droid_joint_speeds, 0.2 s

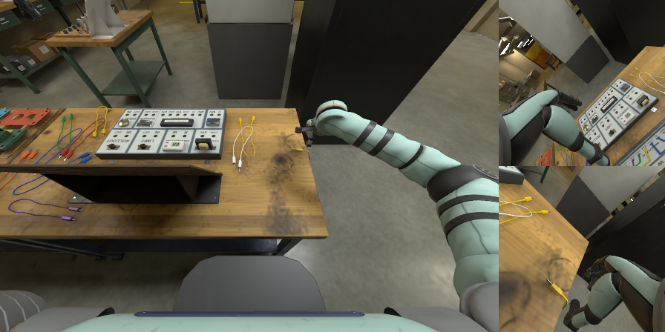R joints 57 52 -51 95 65 -88 87, 583 -223 101, -1 0 -100, 99 -14 -1, 25, tips 13 13 91, 13 65 91, 5 36 62. L joints 95 95 -42 101 136 -119 74, 433 356 494, 0 0 -100, -100 0 0, 81, tips 13 10 103, 18 -89 104, 3 -90 105. Torso joints 271. Base. Head 0 49. Camera 121 1 568, 58 0 -81, 0 -100 0

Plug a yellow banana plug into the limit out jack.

[-0.01, -0.02, -0.01, -0.05, -0.04, 0.06, -0.04, 0.69, 0.000, 0.000, 0.000, 0.000, 0.000, 0.000, 0.000, 0.000, 0.000, 0.00, 0.00, 0.00, 0.00, 0.00, 0.00, 0.00, 0.00, 0.000, 0.000, 0.000, 0.000, 0.000, 0.000, 0.000, 0.000, 0.000, 0.000, 0.000, 0.000, 0.00, 0.00, 0.00]
